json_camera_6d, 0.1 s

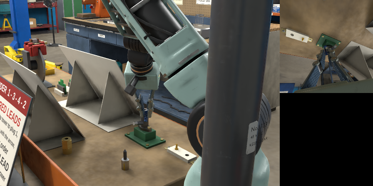R 19 57 1092, 7 71 70, -99 -6 16, 11. Base. Camera 535, 0 -95 -32
{"arm": {"position": [0.019, 0.057, 1.092], "rotation": [-0.155, 0.698, -0.699, -0.985, -0.056, 0.162], "gripper": 0.011}, "base": [0.000, 0.000, 0.000]}

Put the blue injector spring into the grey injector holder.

{"arm": {"position": [0.019, 0.045, 1.096], "rotation": [-0.104, 0.793, -0.601, -0.992, -0.037, 0.122], "gripper": 0.000}, "base": [0.000, 0.000, 0.000]}
